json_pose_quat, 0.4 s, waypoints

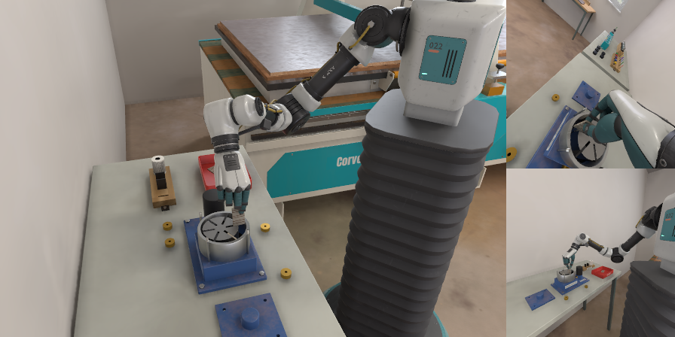R 481 -321 168, 0 0 -100, 69 72 0, 0, tips 15 39 124, 16 55 125, 6 44 67, -10 40 60, -21 40 54. Base. Camera 1114 103 754, -72 -44 -53, -52 86 -1
{"arm": {"position": [0.481, -0.321, 0.168], "rotation": [0.001, 0.373, 0.928, 0.000], "gripper": 0.000, "thumb": [0.015, 0.039, 0.124], "index": [0.016, 0.055, 0.125], "middle": [0.006, 0.044, 0.067], "ring": [-0.010, 0.040, 0.060], "little": [-0.021, 0.040, 0.054]}, "base": [0.000, 0.000, 0.000]}

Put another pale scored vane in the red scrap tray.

{"arm": {"position": [0.462, -0.337, 0.195], "rotation": [0.020, 0.530, 0.848, 0.027], "gripper": 0.001, "thumb": [0.016, 0.044, 0.123], "index": [0.017, 0.050, 0.124], "ring": [-0.010, 0.041, 0.060]}, "base": [0.000, 0.000, 0.001]}
